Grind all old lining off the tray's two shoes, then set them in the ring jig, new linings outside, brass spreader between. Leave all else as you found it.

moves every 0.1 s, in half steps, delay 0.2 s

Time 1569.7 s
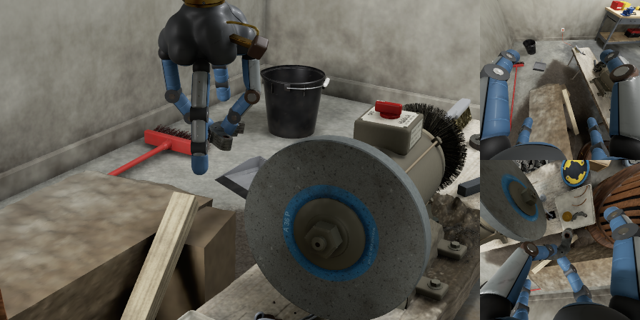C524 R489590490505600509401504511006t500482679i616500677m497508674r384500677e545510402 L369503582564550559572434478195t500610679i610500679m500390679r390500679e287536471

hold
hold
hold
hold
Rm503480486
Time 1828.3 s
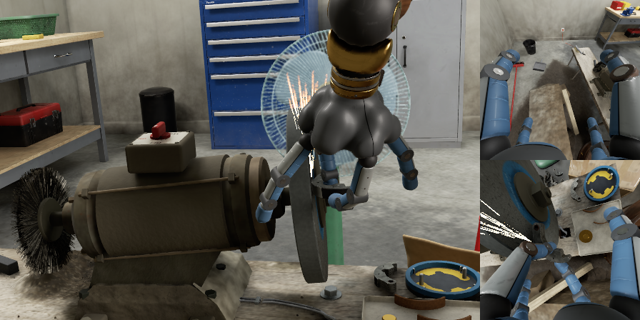C515 R532570448494593537528537411010t500476682i616500677m491507670r385500677e588474504 L500449301423550540497434575195t500610679i610500679m500390679r390500679e632482260

Rt498524486
Rt498524486
Rt498524486
Rt498524487
Rt498524487
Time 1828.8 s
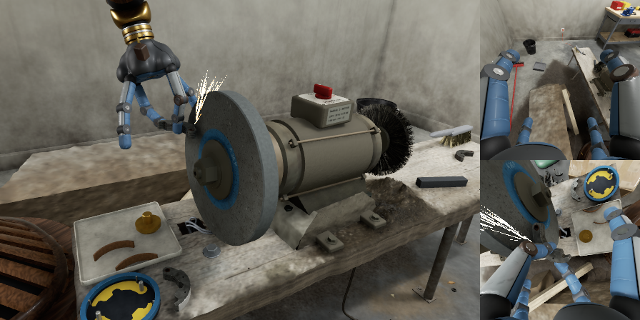C526 R466568414529593477420537547010t500476682i616500677m491507670r385500677e463472334 L391447544584550522553434447195t500610679i610500679m500390679r390500679e266480485

Rt498524487
Rt498524487m513479484
R502502504t498524487
Rt498524487
Rt498524486
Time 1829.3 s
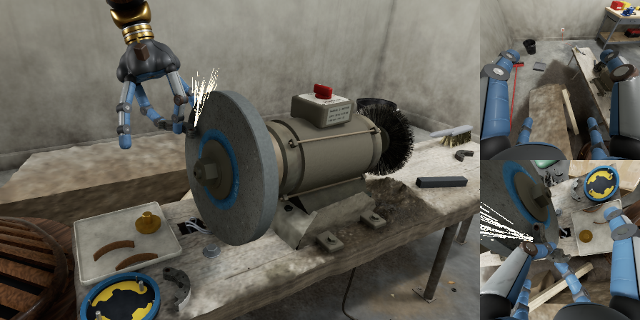C526 R466568414529593477420537547010t500476682i616500677m491507670r385500677e463472334 L391447544584550522553434447195t500610679i610500679m500390679r390500679e266480485

Rt498524487m514479484
Rt498524487
Rt498524487
Rt498524487
Rt498524487
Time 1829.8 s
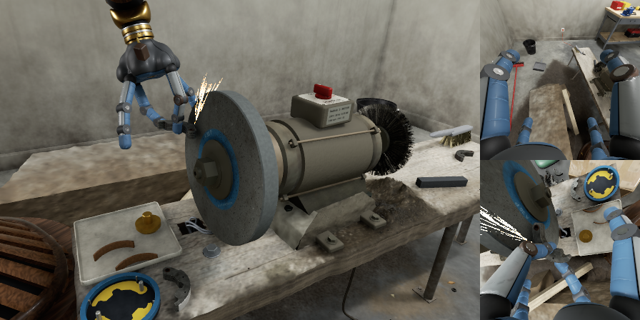C526 R466568414529593478420537547010t500476682i616500677m491507670r385500677e463472334 L391447544584550522553434447195t500610679i610500679m500390679r390500679e266480485

Rt498524487
Rt498524487
Rt498524487
Rt498524487
Rt498524487
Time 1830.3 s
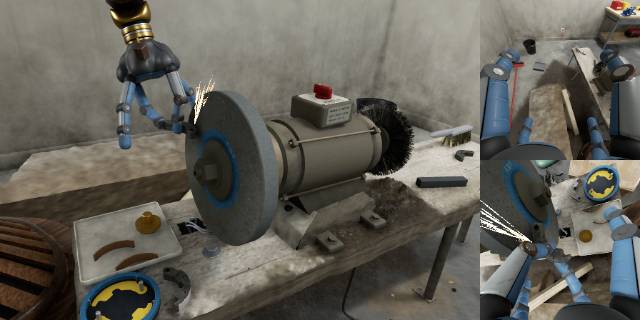C526 R466568414529593478420536547010t500476682i616500677m491507670r385500677e463472334 L391447544584550522553434447195t500610679i610500679m500390679r390500679e266480485

Rt498524487
Rt498524487
Rt498524487
Rt498524487
Rt498524487
